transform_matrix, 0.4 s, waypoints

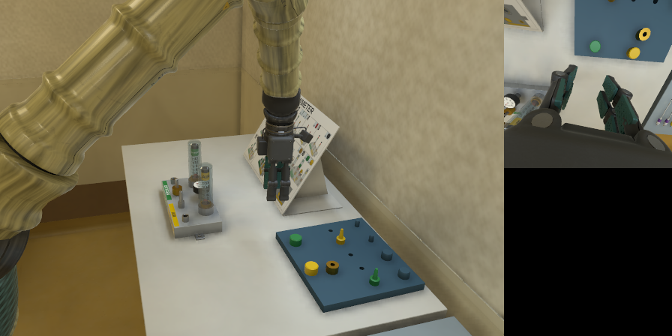R 728 -257 184, 0 0 -100, -71 -70 0, 47. Base. Camera -102 -822 743, 71 54 -45, 62 -78 3
matrix: 0.701 -0.713 0.000 0.728 -0.713 -0.701 0.002 -0.257 -0.002 -0.002 -1.000 0.184; gripper: 0.047
base: 0.000 0.000 0.000

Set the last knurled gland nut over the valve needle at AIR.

matrix: 0.833 -0.553 0.005 0.730 -0.552 -0.834 -0.004 -0.409 0.007 0.001 -1.000 0.142
